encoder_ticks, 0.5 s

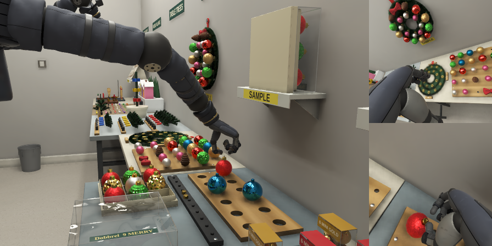R joints 80 23 -116 50 60 -49 84, 725 -285 70, 0 0 -100, 83 -55 0, 8, tips 17 30 106, 18 64 108, 6 43 74, -10 41 66, -21 39 59. L joints 91 42 -64 107 66 -97 57, 559 169 427, 0 0 -100, -100 0 0, 96, tips 15 12 123, 21 -106 124, 4 -106 125, -13 -107 122, -28 -104 102. Torso joints 764. Base. Camera -111 -965 377, 68 72 -18, 73 -69 0
2957,2313,731,2614,2728,1490,3007,8,17,30,106,18,64,108,6,43,74,-10,41,66,-21,39,59,3089,2528,1317,3261,2794,942,2695,96,15,12,123,21,-106,124,4,-106,125,-13,-107,122,-28,-104,102,764,0,0,2048

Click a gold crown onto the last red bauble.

2957,2313,730,2615,2729,1491,3006,0,18,35,106,19,54,108,6,43,74,-10,41,65,-21,39,59,3089,2528,1317,3261,2794,942,2696,96,15,12,123,21,-106,124,4,-106,125,-13,-107,122,-28,-104,102,764,0,0,2048
